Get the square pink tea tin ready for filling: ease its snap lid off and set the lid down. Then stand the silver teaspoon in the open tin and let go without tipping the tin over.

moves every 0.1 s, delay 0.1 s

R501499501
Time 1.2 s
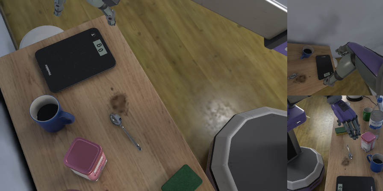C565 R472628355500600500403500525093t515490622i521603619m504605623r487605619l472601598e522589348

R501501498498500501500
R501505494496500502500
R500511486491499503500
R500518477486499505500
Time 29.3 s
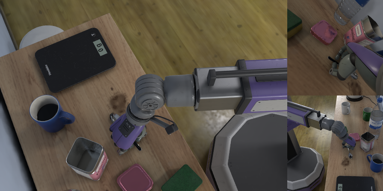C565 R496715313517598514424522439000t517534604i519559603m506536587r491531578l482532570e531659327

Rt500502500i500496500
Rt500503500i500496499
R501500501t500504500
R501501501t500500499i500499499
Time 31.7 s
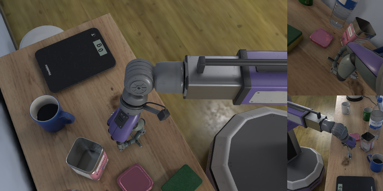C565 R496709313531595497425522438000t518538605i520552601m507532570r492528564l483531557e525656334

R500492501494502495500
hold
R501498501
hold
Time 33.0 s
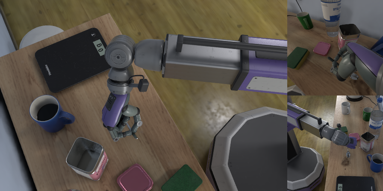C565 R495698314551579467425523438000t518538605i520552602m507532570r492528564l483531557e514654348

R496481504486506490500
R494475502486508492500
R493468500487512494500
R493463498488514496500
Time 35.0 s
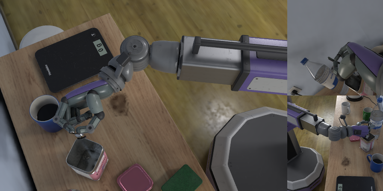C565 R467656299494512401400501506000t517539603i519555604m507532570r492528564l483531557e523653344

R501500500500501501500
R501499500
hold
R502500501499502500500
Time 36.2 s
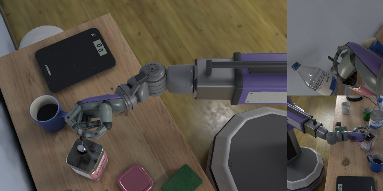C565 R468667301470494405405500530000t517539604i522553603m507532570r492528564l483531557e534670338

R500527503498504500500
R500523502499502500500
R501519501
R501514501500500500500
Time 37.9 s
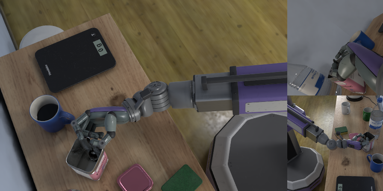C565 R467682302463490408407500538004t517532604i518565605m506536586r492530575l482531566e536684336

Rr500501503l500501504
hold
Rl500500503
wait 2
R502495502t500497499i499503500
R503491504t500493500i499507500
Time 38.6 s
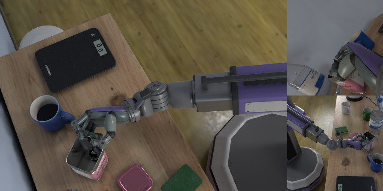C565 R467682302463490408407500538004t517531604i518564605m506536586r492532579l482532571e536684336

R503484507t500490502i499510500
R504478509t499490502i499511500
R506470513
R507465516
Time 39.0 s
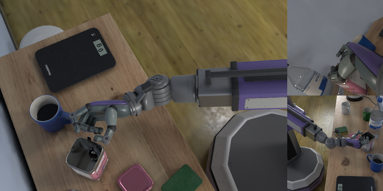C565 R468676305463490408407501538020t517521606i517575605m506537587r492532579l482532571e537680338

R508461519
R508462519
R507469516
R505478512
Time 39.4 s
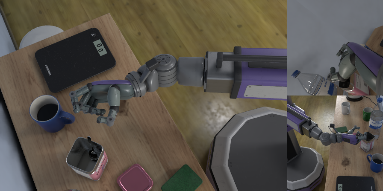C565 R471661312462490408407501538023t516519606i517578605m506537587r492532579l482532571e540668343

R503488506
hold
hold
hold
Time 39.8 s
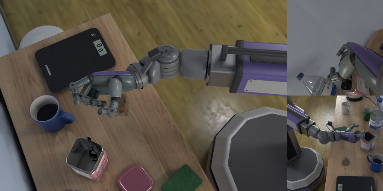C565 R472657314463490408407501538023t516519606i517578605m506537587r492532579l482532571e541664346

hold
hold
hold
hold
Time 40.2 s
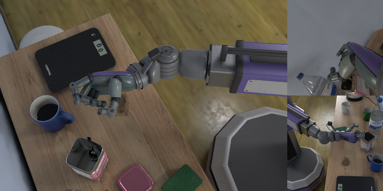C565 R472657314463490408407500538023t516519606i517578605m506537587r492532579l482532571e541664346

hold
hold
hold
hold
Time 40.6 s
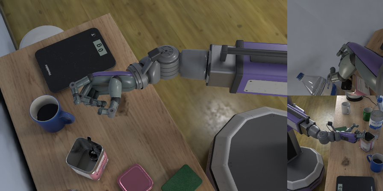C565 R472657314463490408407500538023t516519606i517578605m506537587r492532579l482532571e541664346

done
